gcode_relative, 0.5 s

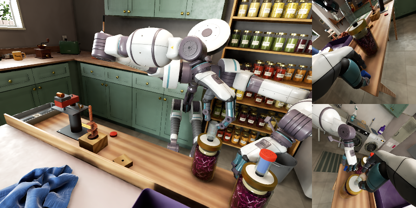R 715 -38 258, 0 3 -100, 72 69 2, 34, tips 22 31 154, 30 86 154, 5 84 155. L 742 113 52, 0 -2 -100, -33 95 -2, 36, tips 21 -30 153, 30 -86 155, 6 -86 155. Camera 1233 -229 532, -91 -4 -41, -7 100 7

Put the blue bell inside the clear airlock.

T1 G91 G1 X0.2 Y0.1 Z11.5 A0.1 B-0.1 C0.0 S44.2
T1 M100 (thumb) -0.1 -1.0 0.0
T1 M100 (index) -0.8 0.5 0.1
T1 M100 (middle) 1.0 1.7 0.0
T2 G91 G1 X0.0 Y0.1 Z0.0 A0.0 B0.0 C0.0 S36.3
